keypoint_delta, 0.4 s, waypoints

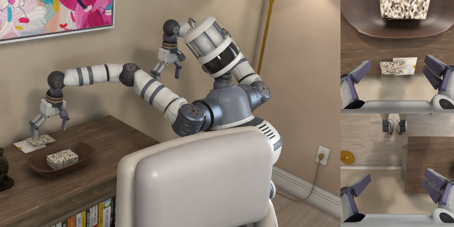R 43 651 1753, 0 100 0, -69 0 -73, 120. L -398 817 1518, -17 98 7, -69 -7 -72, 120. Camera 899, 4 41 91, 100 -9 0

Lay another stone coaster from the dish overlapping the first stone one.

R500500500503500503497500497 L549508422520511491525497499
